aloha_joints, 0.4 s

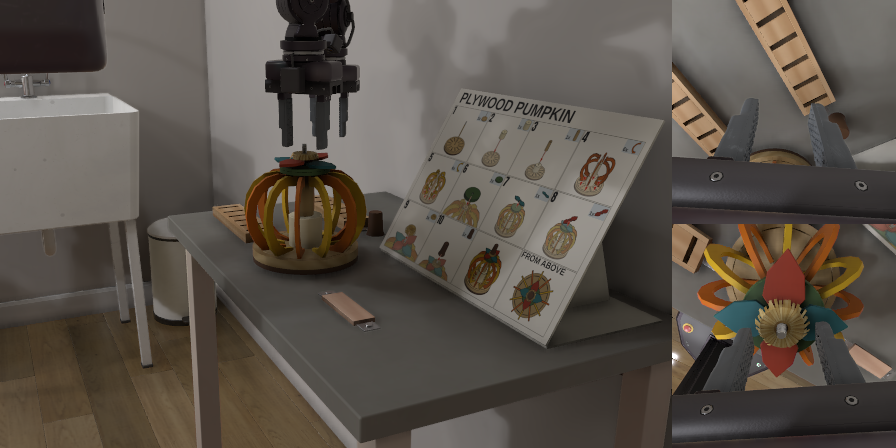R joints 106 10 -111 98 -70 12 -42, 436 5 956, 0 0 -100, 63 -78 0, 50. L joints 99 31 -115 74 -73 13 8, 578 216 933, 0 0 -100, 82 -57 0, 40. Torso joints 757. Base. Camera -16 -1044 1146, 42 87 -28, 90 -44 0
[1.734, 0.533, -2.000, 1.285, -1.269, 0.228, 0.146, 0.37, 1.845, 0.182, -1.943, 1.713, -1.216, 0.217, -0.727, 0.45, 0.757, 0.000, 0.000, 0.000]

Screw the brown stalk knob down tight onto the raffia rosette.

[1.554, 0.300, -1.891, 1.038, -1.281, 0.146, 0.760, 0.37, 1.902, 0.457, -1.992, 2.011, -1.204, 0.152, -0.727, 0.45, 0.756, 0.000, 0.000, 0.000]
